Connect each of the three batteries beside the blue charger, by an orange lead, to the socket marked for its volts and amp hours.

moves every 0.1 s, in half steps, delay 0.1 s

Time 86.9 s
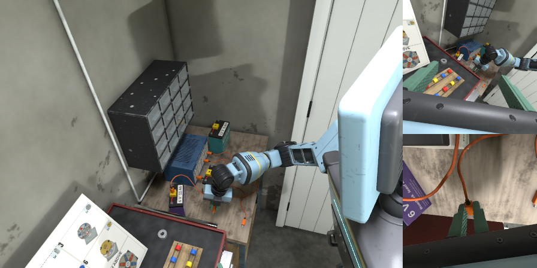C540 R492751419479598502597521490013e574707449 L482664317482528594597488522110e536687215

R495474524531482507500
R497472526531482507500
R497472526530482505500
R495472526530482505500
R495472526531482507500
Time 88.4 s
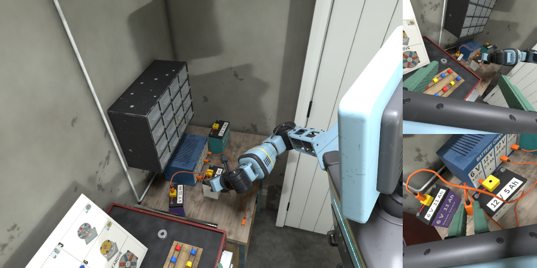C540 R489728440445561557578515560013e575692461 L482664317482528594597488522110e536687215

R497482528529482507500
R497490526529482507500
R496500520523486507500
R495508512518490504500
hold
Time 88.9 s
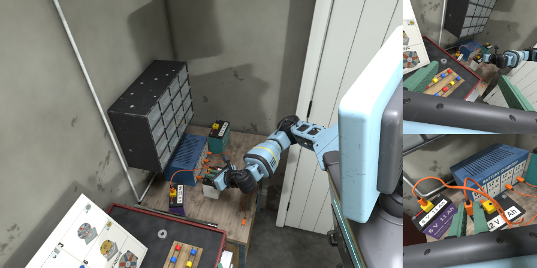C540 R488726446433543560567502574013e580687465 L482664317482528594597488522110e536687215

R498500500502498500500
hold
R500500500
R500500504
R504502519
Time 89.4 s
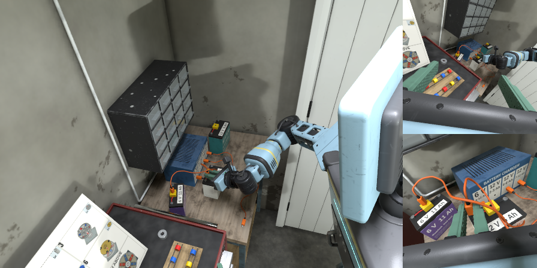C540 R488726447431541560566500575013e580687465 L482664317482528594597488522110e536687215

R508504533
R510504541
R509506545
R508506541
R507504533
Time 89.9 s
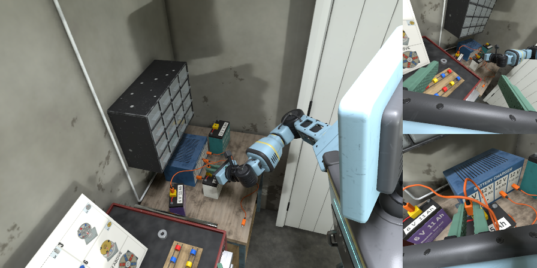C540 R490727457432541560566500575013e585682468 L482664317482528594597488522110e536687215

R506504521
hold
hold
hold
R498502496
R499508492
